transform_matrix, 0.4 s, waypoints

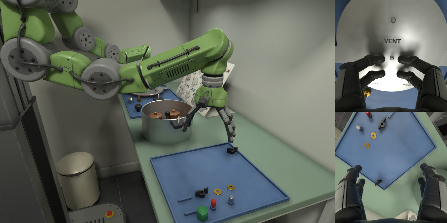R 501 -290 146, 0 0 -100, -71 70 0, 126, tips 18 -74 146, 18 73 147, -18 74 147, -18 -74 147. L 488 523 32, -1 0 -100, 100 0 -1, 24, tips 18 20 131, 18 -20 131, -18 -20 131, -18 20 131. Base. Camera 205 -788 465, 28 87 -41, 95 -31 -1
right matrix: -0.700 -0.715 -0.002 0.501 -0.715 0.700 -0.002 -0.290 0.002 0.000 -1.000 0.146; gripper: 0.126; thumb: 0.018 -0.074 0.146; index: 0.018 0.073 0.147; middle: -0.018 0.074 0.147; ring: -0.018 -0.074 0.147
left matrix: -0.002 1.000 -0.007 0.488 1.000 0.002 -0.003 0.523 -0.003 -0.007 -1.000 0.032; gripper: 0.024; thumb: 0.018 0.020 0.131; index: 0.018 -0.020 0.131; middle: -0.018 -0.020 0.131; ring: -0.018 0.020 0.131
base: 0.000 0.000 0.000

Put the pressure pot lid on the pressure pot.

right matrix: -0.700 -0.715 -0.002 0.501 -0.715 0.700 -0.002 -0.290 0.003 0.000 -1.000 0.146; index: 0.018 0.074 0.147
left matrix: -0.001 1.000 -0.004 0.488 1.000 0.001 0.000 0.523 0.000 -0.004 -1.000 0.025; index: 0.018 -0.021 0.131; middle: -0.018 -0.021 0.131; ring: -0.018 0.020 0.130
